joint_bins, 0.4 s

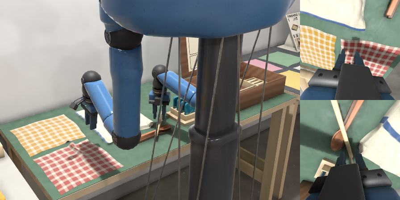R joints -10 -6 113 0 -106 -122, 394 -158 862, 1 1 -100, 74 68 2, 31. L joints -5 -4 120 -1 -106 -85, 433 185 914, 18 0 -98, -98 1 -18, 30. Torso joints 727. Base. Camera -855 792 1678, 74 -53 -42, -59 -81 -1

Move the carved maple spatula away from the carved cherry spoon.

129 130 123 129 128 113 85 135 130 128 130 125 121 80 128 128 128 128
